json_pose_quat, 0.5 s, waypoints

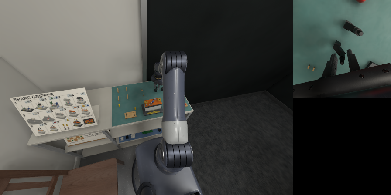R 608 -91 77, 0 0 -100, -71 -70 0, 27. Base. Head -13 52. Camera 15 151 732, 60 -15 -79, -23 -97 1
{"arm": {"position": [0.608, -0.091, 0.077], "rotation": [0.001, -0.922, 0.387, 0.000], "gripper": 0.027}, "base": [0.000, 0.000, 0.000], "head": [-0.230, 0.906]}

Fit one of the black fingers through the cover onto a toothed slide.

{"arm": {"position": [0.607, -0.091, 0.077], "rotation": [0.001, -0.922, 0.387, -0.001], "gripper": 0.000}}
